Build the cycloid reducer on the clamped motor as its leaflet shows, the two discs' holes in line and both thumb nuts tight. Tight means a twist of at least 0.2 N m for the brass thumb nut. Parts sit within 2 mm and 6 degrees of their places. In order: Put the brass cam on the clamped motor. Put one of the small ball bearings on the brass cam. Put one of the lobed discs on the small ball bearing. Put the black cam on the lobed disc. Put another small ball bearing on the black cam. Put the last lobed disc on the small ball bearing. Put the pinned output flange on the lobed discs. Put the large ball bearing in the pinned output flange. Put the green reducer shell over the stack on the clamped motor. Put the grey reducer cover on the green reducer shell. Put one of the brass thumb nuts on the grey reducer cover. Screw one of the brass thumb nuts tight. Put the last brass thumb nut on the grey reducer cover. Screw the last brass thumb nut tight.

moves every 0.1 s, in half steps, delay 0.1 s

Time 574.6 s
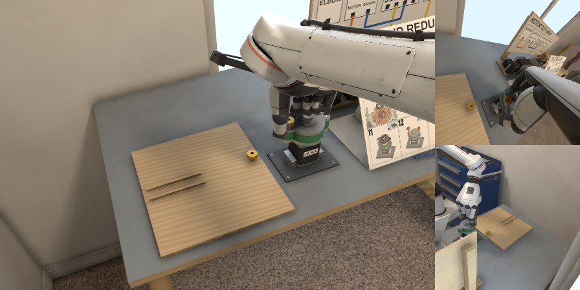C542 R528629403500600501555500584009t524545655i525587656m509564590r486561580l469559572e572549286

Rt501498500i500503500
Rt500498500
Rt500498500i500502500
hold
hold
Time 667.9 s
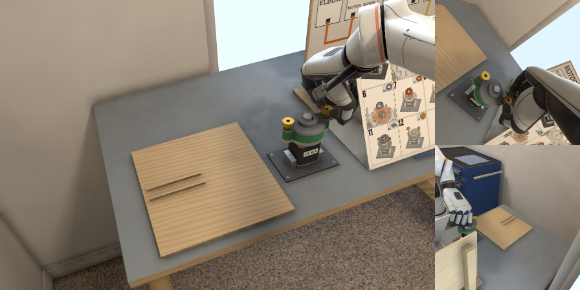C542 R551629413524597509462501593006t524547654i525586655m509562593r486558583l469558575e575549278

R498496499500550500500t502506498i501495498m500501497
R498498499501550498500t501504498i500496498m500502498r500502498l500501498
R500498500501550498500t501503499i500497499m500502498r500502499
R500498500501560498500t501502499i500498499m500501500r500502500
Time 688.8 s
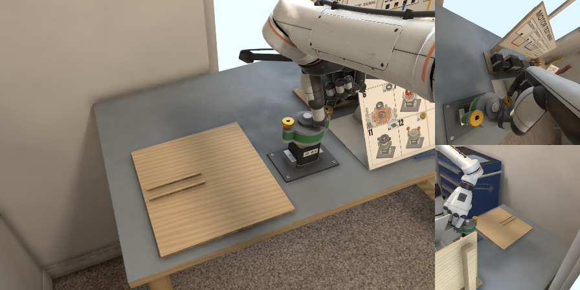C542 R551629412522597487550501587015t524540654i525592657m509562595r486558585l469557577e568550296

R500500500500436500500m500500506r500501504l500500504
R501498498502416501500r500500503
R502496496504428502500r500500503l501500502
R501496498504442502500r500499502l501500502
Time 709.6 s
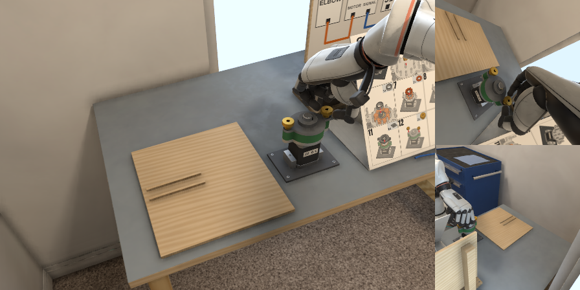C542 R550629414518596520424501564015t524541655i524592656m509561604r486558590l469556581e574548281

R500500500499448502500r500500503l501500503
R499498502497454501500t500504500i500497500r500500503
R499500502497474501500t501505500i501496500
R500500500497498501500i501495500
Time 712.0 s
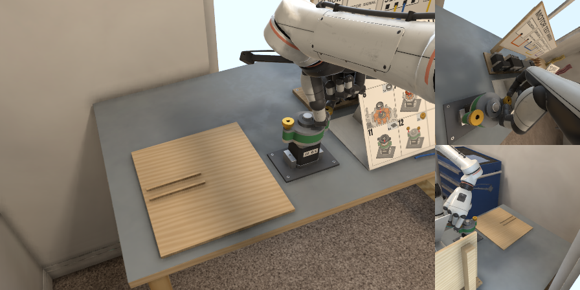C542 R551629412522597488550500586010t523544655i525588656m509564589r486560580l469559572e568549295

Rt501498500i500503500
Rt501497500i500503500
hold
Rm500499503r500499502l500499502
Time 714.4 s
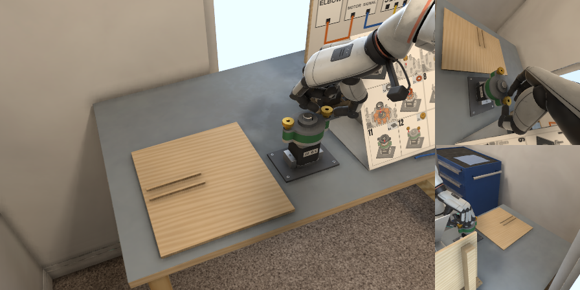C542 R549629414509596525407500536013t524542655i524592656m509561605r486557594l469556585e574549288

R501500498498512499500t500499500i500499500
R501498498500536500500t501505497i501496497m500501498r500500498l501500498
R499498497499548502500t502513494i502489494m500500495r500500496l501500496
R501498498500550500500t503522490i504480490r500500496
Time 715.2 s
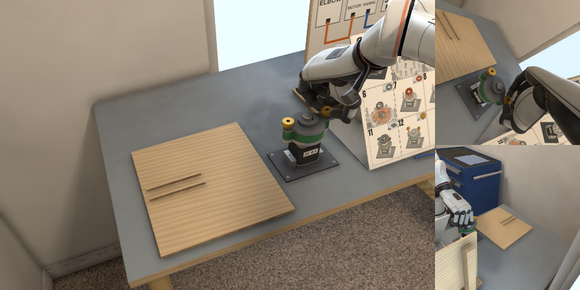C542 R551630414520597515436501577005t524547654i526586655m509562597r486557587l470557578e574548280

R499496497503544499500t502513495i502489496m500500496r500501496l500501497
R498496499503544499500t502509496i501493497m500500496r500501496l500501497
R498498499502548501500t502506497i501495498m500500496r500501496l500501497
R498498499500548500500t502504498i500497499m500501497r499501497
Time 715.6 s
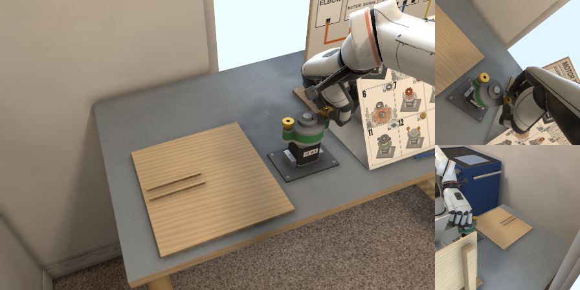C542 R551629413524597508466500594006t523546654i525586656m509562592r486558582l470558574e575549278

R499498497501550498500t502503498i500498499m500502498r499502498l500501498
R500498500501550498500t502503499i500499500l500501500
R500498500501560498500i500498499m500501501r500502500l500500501
R501498498499578497500t502505499i500497499m500500501
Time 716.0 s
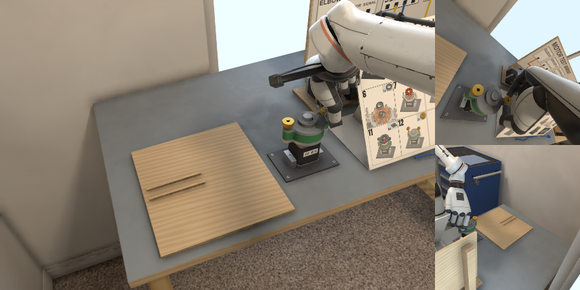C542 R551629412524597499503500600009t523545655i525587656m509564590r486560580l469559573e574548282

R501498498499588497500t502504499
R497498501499558497500t501501500i501499500m500500499r500500499l500500499
R497498501499522497500t500499499i500501500r500499499
Rt500498499i500502500
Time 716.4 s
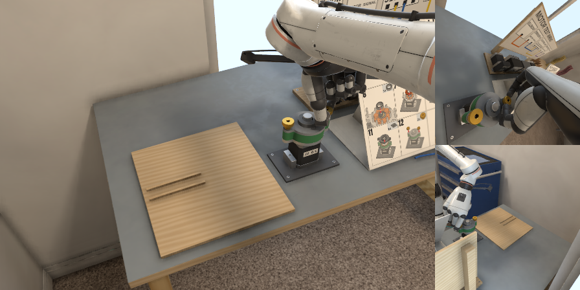C542 R551629411521597488550500587009t523545655i525587656m509564590r486560580l468559573e569549294

Rt500498500i500503500
Rt500497500i500503500
Rm500499503r500499502l501500502
Rt501499500i499502500m500499508r500499505l501499502
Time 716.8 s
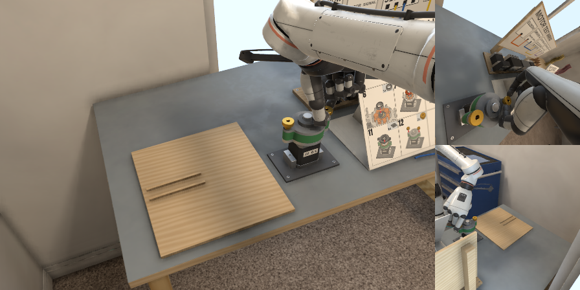C542 R551629411522597487550500587014t523542654i525590656m509564590r486560580l468559572e568549295

Rm500499508r500499505l501497507
R501500498500494500500m500500509r500498509l500499504
R500500500500464500500m499499508r500499507l501498507
R500498500501430498500r500499506l501499506
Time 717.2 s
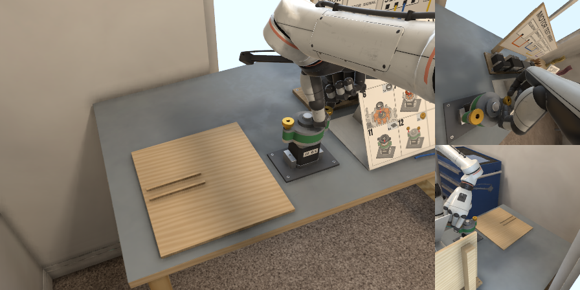C542 R551630412523597488545501589014t524541655i524592656m509562600r486557588l469557578e568549295

R501496498500422500500m500500503l501498504
R501498498501428503500r500500503l501500502
R502498501503444503500t501505500i501495500m500501501
R502496501504470502500t500511500i501490500l500500501
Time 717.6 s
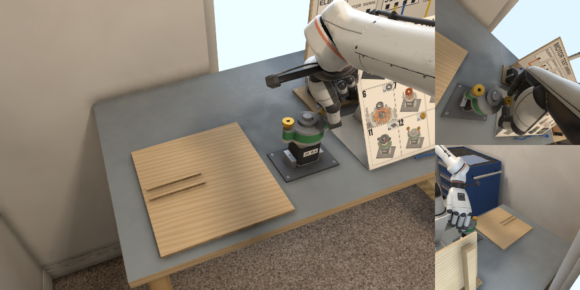C542 R551630413527596502488501599013t524542655i525591656m509562605r486557594l470555584e574548282

R500496500504492502500t501501500i500499500
R500498500501498503500t501506497i501496497m500500498r500500497l500500498
R502500501t502514492i502488492m500500495r500500496l501501496
Rt503522489i504481490r500500496
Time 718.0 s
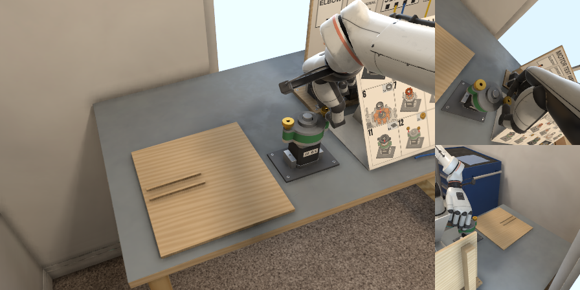C542 R551630413526597504483501599007t525546654i525586655m509562603r486557591l470556582e575548280

R500498500502510501500t502520490i503484491m500500495r500500496l501501496
R500496500502534501500t503522490i503481491m500500496r500500496l501501497
R500496500500554500500m500500496r500500496l501501497
R502496501500562500500m500500496r499501496l500501497
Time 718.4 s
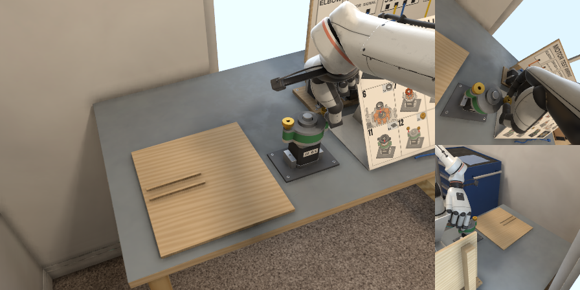C542 R551630412525597500499500600005t524547654i525586654m509562597r486557587l470557578e574548282

R502496501500564500500m500500496r499501496l500501497
R502496501498562499500t504522489m500500496r500501496l500501497
R503498499498550499500m500501496r500501497l500501497
R503498499499526497500
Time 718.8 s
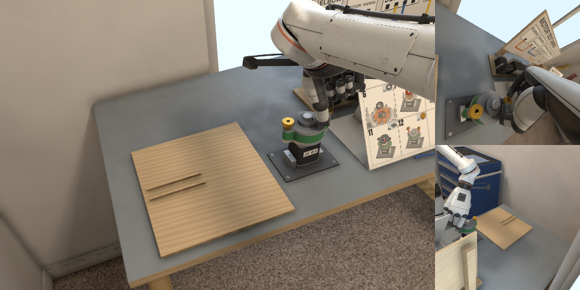C542 R551630412522597489544500590006t523547654i525585655m509562592r486558582l470558574e570549292

Rm500502498r499502498l500501498
hold
R503496499500502500500
Rr500502499
hold
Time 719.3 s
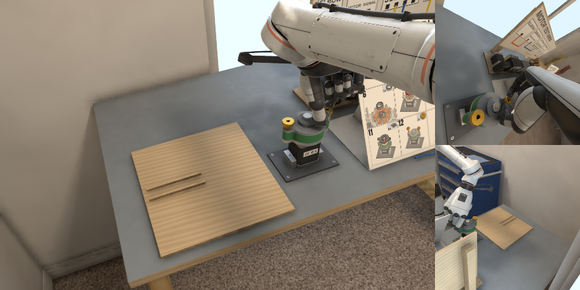C542 R551630411523597487550500587007t523547654i525585655m509564589r486561579l469560572e568549296

Rt503513495i502489496r500501500
Rt500501500i500499500r500499500
Rt500499500i500501500
Rt500499499
Rt501499499i500502499
Rt500498499
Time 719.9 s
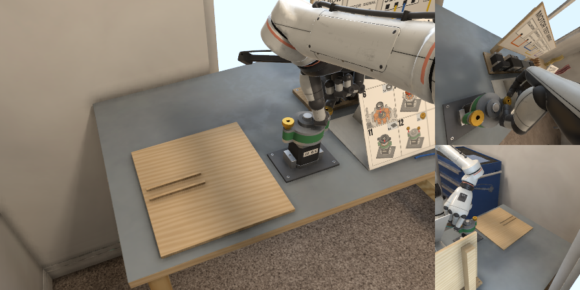C542 R551629412523597487550500587010t522544655i525587655m509564589r486560580l469560572e568550296

Ri499502500
Rt500498500
Rm500499503r500499502l500499502
Rt501499500i500502501m500498509r500499505l501496504
Rt501500500m500497511r500499505l500499506
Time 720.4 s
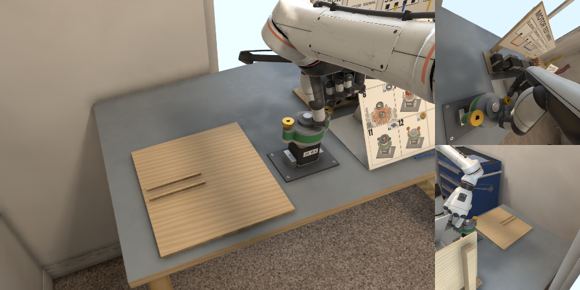C542 R551629411523597487550500586014t523541654i525590655m509564591r486559581l469559573e568550296

Rm500499510r500498509l501499504
Rm500500507l501499508
Rr500499506
hold
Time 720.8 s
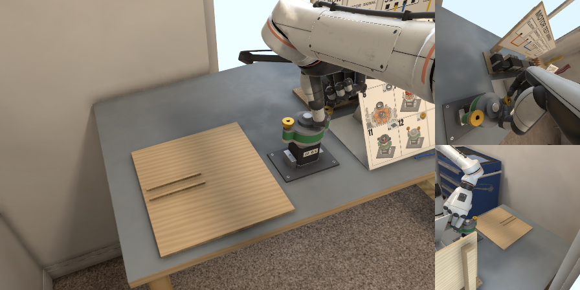C542 R551629411523597487550500586014t523541654i525591656m509562604r486557591l470556583e568550296

R502500501500484500500m500500501r500500503l500500502
R500500500500452500500
R501496498500430500500
R502496496500426500500
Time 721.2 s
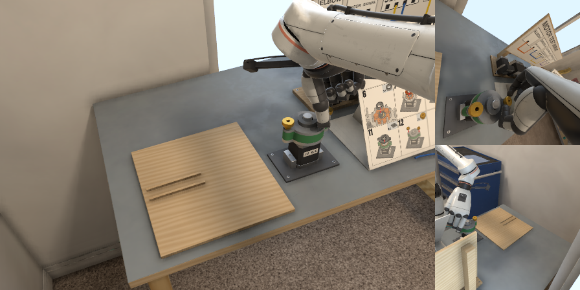C542 R551630412525596492529501596014t524542654i525591656m509562605r486557594l470556585e570549292

R503496499502434501500t501504501i500497501
R503496499503462503500t501509501i501492501
R503496499503488503500t501501500i500499500
R502498501501498503500t501506497i501495497m500500498r500501497l501500498
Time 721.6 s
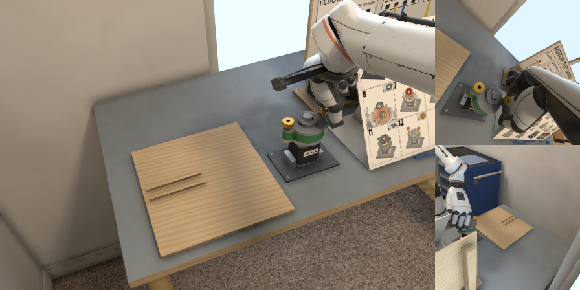C542 R551629412526596502491501600009t524545656i525588657m509562605r486557594l470556585e574548282

Rt501514492i502487492m500500495r500500496l501500496
R500498500502498501500t502522489i503480489r500500496
R500498500500504500500i503482490m500500495r500500496l501501496
R500498500500526500500t503523490i504480490m500500496r500500496l501501496
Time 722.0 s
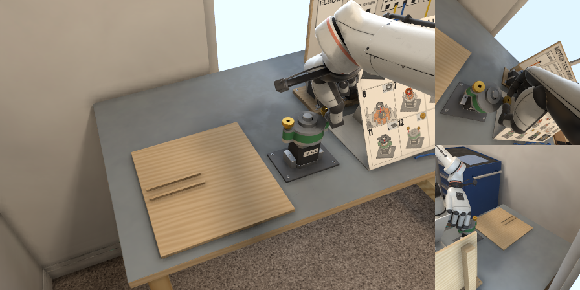C542 R551629412526597503491500600006t525546654i525587655m509562600r486557590l470556581e574548281

R500496500500546500500m500500496r500500496
R500496500500554500500t503522490m500500496r499501496l500501497
R500496500500556500500m500500496r499501496l500501497
R500496500501556498500m500500496r500501496l500501497
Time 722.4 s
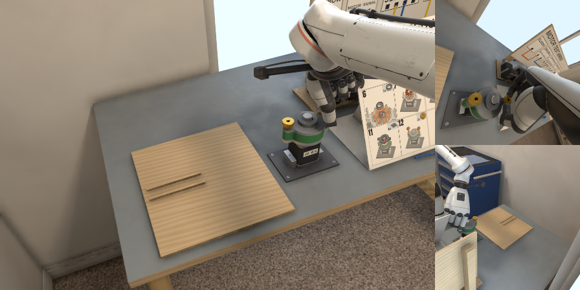C542 R551629412524597494524500597005t522547654i526585655m509562595r486558584l470557576e572549286

R500498500499548497500t506522489i503482491m500501496r500501497l500501497
R500498500498528499500
Ri502483492m500502498r499502498l500501498
R501496498
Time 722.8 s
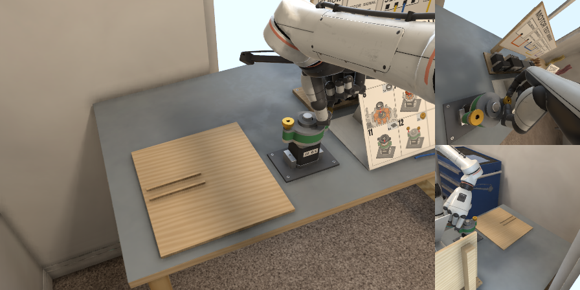C542 R551630411522597488550500587005t519547654i527585654m509563590r486558581l469559573e568549295

hold
Rt509523488m500500499r500502499
hold
Rt507515493i502489495r500501500
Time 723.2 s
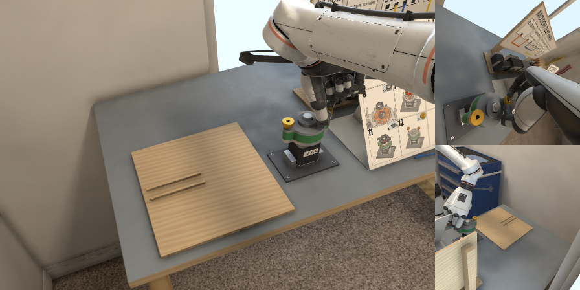C542 R551630411522597487550500587006t520547654i526585654m509564589r486561579l469559572e568549295

Rt501504499i500497499m500500501r500499500
Rt500499500i500501500
Rt500499500
Rt500498499i500501499
Rt501498499i500502499
Rt500497500i499503500
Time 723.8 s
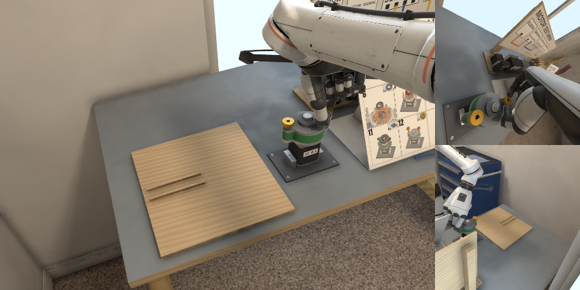C542 R551629411522597487550500587010t519544655i525587654m509564590r486560580l469559572e568549295

Rt500498500
Rt501498500m500499502r500499502l500499502
Rt503499500i500501501m500499508r500496504l500499504
Rt504499500m500499508r500498509l500498504
Rt503500500i500501501m500500509r500499506l501498507
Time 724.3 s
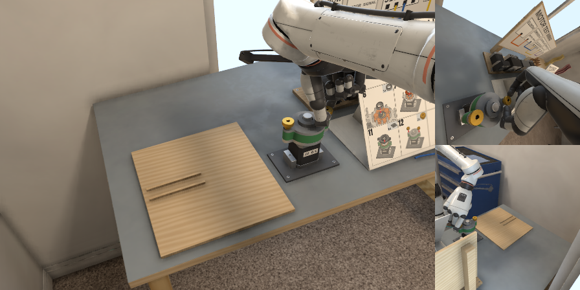C542 R551629411522597487550500587014t521541654i525590655m509563593r486558582l469558574e568549295

Rm500499508r500500504l501499505
Rt501500500r500500503l501500504
Rt501500500i500501501m500500503r500500503l500500502
Rr500500503l500500502
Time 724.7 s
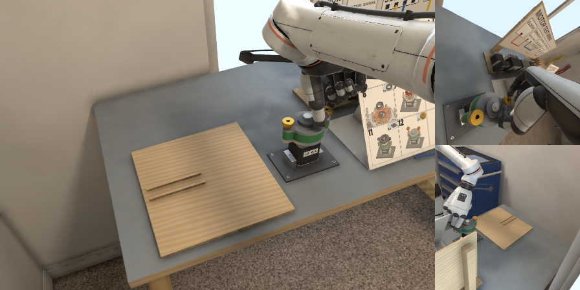C542 R551629411522597487550500587014t524541654i525591656m509562604r486557589l469557581e568549295

Rm500500501r500500503l500500502
R502500501500488500500r500500503l501500502
R500500500500454500500
R500498500500424500500l501499501
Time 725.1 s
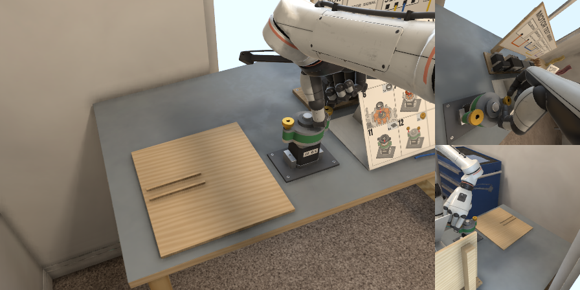C542 R551629411523597488547500588014t524541654i525592657m509562605r486557593l469556583e568549295

R501496498502422501500
R501496498502434501500
R503498499502442501500t500502500i500498500
R502498501503460503500t500507500i500493500
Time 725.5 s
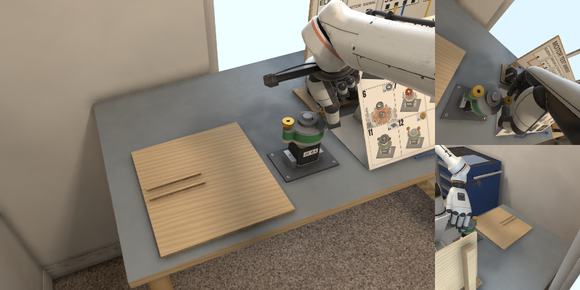C542 R551629412527596501490501599014t524541654i525592657m509562605r486557594l470556584e574548281

R502498501503484503500t500508500i500492500
R502498501501496503500t501504499i501496498m500500499r500500499l500500499
Rt502511495i502491494m500500496r500500496l500501497
Rt503519490i504483489m500499495l501500496
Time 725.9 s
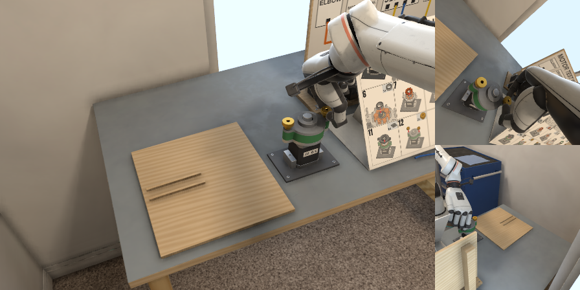C542 R551629413525597506477500597008t524545655i525587657m509561605r486557594l470555584e575549280

R500498500t502521489i503482489m500500495r500500496l501501496
R498496499500516500500t502522490i503480490m500500495r500500496l501501496
R500496500500536500500m500500496r500500496
R500496500500548500500m500500496r499501496l500501497
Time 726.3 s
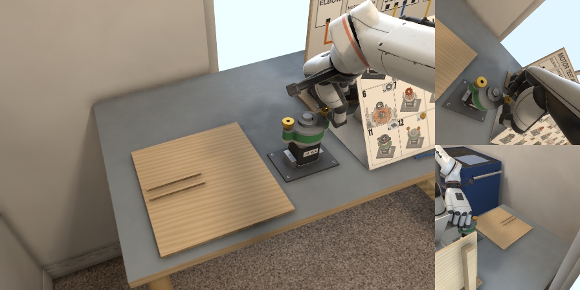C542 R551630413525597505481500598005t524547654i525586655m509561598r486557588l470557579e575549280

R502496501500552500500t505522489m500500496r499501496l500501497
R503496499500554500500m500500496r500501496l500501497
R501496498501552498500t507522489i504481491m500501496r500501496l500501497
R496496500501550498500
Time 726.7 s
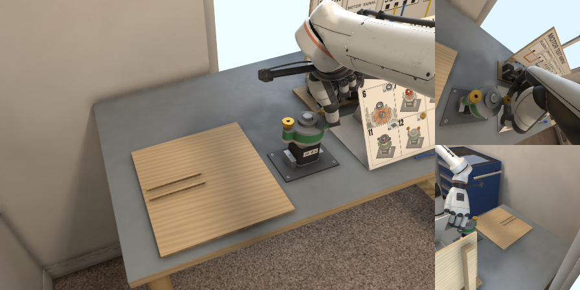C542 R552630412524597495518500598005t521547654i525585655m509561593r486557583l470558575e573549286

R496496500498550499500m500502498r499502498l500501498
R497498501498536499500
R497498501t509523488m500501499r499502499
hold
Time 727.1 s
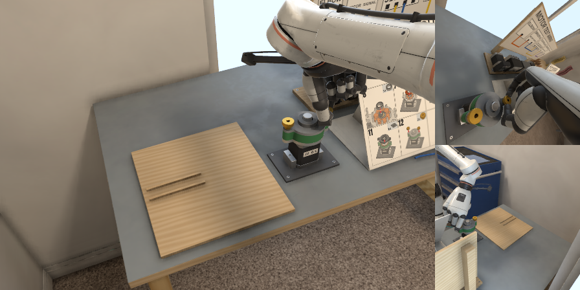C542 R551630411522597488549500587006t519547655i528584655m509563590r486559580l469559573e568549295

hold
Rt506514493i500489495
Rt501502499i500498499
Rt500499500i500501500r500499500
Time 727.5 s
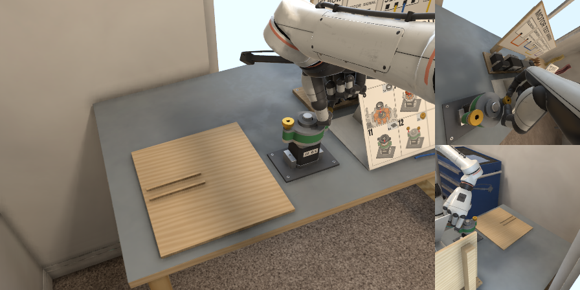C542 R551630411522597488550500587006t519546655i527585655m509564589r485560580l469560572e568549295

Rt500499500i501501500
Rt500499500i500501500
R501498498t501498500i500502500r500501500
Rt501496500i500504500
Rt501497499
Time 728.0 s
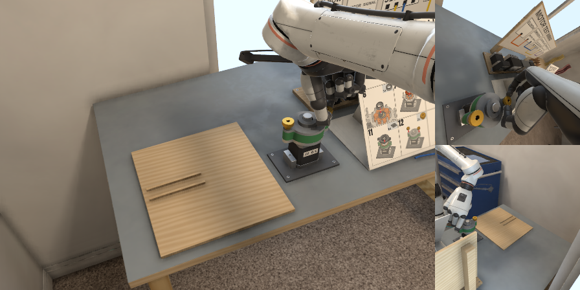C542 R551629411522597487550500586011t519543655i528588655m509564589r486559580l469560572e568549296

Rt501498499i499502500m500499504r500499502l500499502
Rt503500500i498501501m500499508l501496504
Rt504500500i498501501m500499508r500498508l500498506
Ri498501501m499500509
